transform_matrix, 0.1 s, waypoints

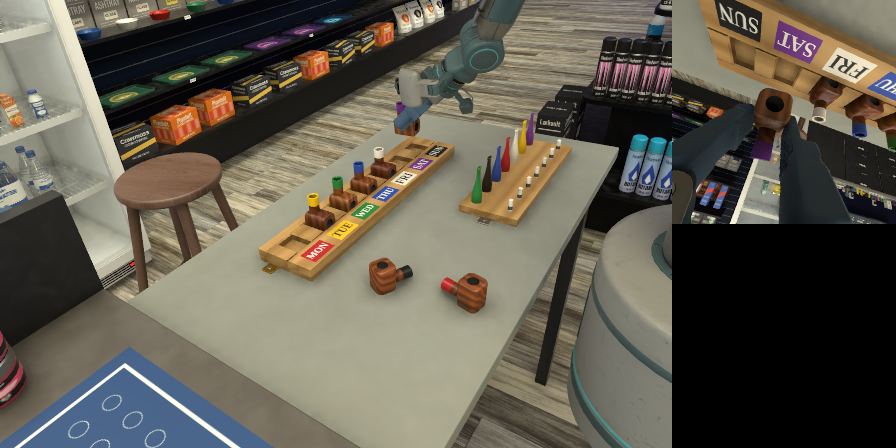R 692 -75 132, 66 18 -73, -33 94 -6, 37. Base. Camera -75 642 559, 69 -47 -55, -60 -80 -8
matrix: -0.673 -0.330 0.662 0.692 -0.282 0.942 0.182 -0.075 -0.684 -0.064 -0.727 0.132; gripper: 0.037
base: 0.000 0.000 0.000

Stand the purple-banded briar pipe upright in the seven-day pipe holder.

matrix: -0.674 -0.322 0.665 0.695 -0.264 0.946 0.190 -0.079 -0.690 -0.047 -0.722 0.104; gripper: 0.000
base: 0.001 0.000 0.000
